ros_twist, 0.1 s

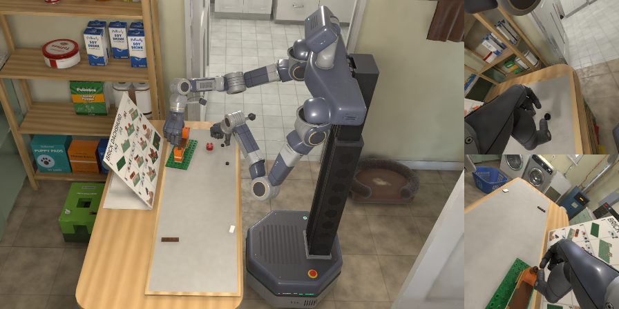R 586 49 977, -1 -1 -100, 18 98 -1, 0, tips 17 35 107, 19 53 108, 6 44 74, -10 40 66, -21 39 59. L 400 -67 897, 0 0 -100, -51 86 0, 12, tips 17 -28 106, 17 -67 108, 6 -43 74, -10 -40 66, -21 -39 60. Base. Camera 398 1504 2253, -2 -74 -67, -100 -1 4

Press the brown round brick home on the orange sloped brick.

right_twist: {linear: {x: 0.000, y: 0.000, z: 0.000}, angular: {x: 0.00, y: 0.00, z: 0.00}}
right_gripper: {position: 0.000}
right_thumb: {thumb_x: 0.000, thumb_y: 0.000, thumb_z: 0.000}
right_index: {index_x: 0.000, index_y: 0.000, index_z: 0.000}
right_middle: {middle_x: 0.000, middle_y: 0.000, middle_z: 0.000}
right_ring: {ring_x: 0.000, ring_y: 0.000, ring_z: 0.000}
right_little: {little_x: 0.000, little_y: 0.000, little_z: 0.000}
left_twist: {linear: {x: 0.000, y: 0.000, z: 0.000}, angular: {x: 0.00, y: 0.00, z: 0.00}}
left_gripper: {position: 0.013}
left_thumb: {thumb_x: 0.000, thumb_y: 0.000, thumb_z: 0.000}
left_index: {index_x: 0.000, index_y: 0.000, index_z: 0.000}
left_middle: {middle_x: 0.000, middle_y: 0.000, middle_z: 0.000}
left_ring: {ring_x: 0.000, ring_y: 0.000, ring_z: 0.000}
left_little: {little_x: 0.000, little_y: 0.000, little_z: 0.000}
cmd_vel: {linear: {x: 0.000, y: 0.000}, angular: {z: 0.00}}
